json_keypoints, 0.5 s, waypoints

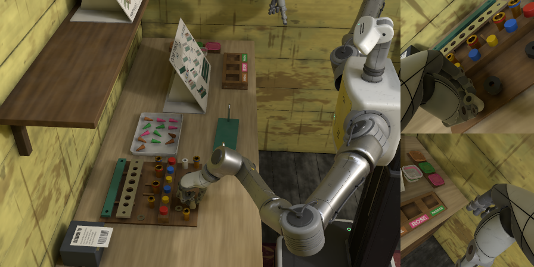R 347 -609 332, 0 0 -100, 42 -91 0, 104, tips 9 -10 133, 25 112 135, 7 113 135, -11 113 131. L 614 283 50, 0 0 -100, -100 1 0, 14, tips 16 -35 134, 26 -66 136, 7 -63 136, -11 -43 69. Base. Camera 447 1370 1189, 10 -78 -61, -99 -12 0
{"right": {"points": [346.9, -609.0, 451.8, 321.0, -552.9, 331.8, 373.2, -665.1, 331.9], "thumb": [8.8, -9.9, 133.1], "index": [24.9, 112.2, 134.9], "middle": [6.5, 112.7, 135.3], "ring": [-11.4, 113.1, 131.4]}, "left": {"points": [613.3, 282.4, 170.0, 596.7, 282.8, 50.0, 630.3, 282.5, 50.0], "thumb": [16.0, -34.7, 133.9], "index": [25.6, -65.7, 135.7], "middle": [7.1, -63.3, 135.6], "ring": [-10.8, -43.3, 68.9]}, "base": [0.0, 0.0, 0.000]}

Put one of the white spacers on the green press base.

{"right": {"points": [346.4, -609.0, 452.0, 320.6, -552.9, 332.0, 372.7, -665.1, 332.0]}, "left": {"points": [601.3, 247.0, 250.0, 591.5, 247.3, 130.0, 611.5, 247.1, 130.0], "thumb": [16.9, -46.2, 131.1], "index": [24.6, -59.7, 133.7], "middle": [6.2, -56.3, 132.7], "ring": [-10.8, -44.4, 63.2]}, "base": [0.1, -0.1, 0.000]}
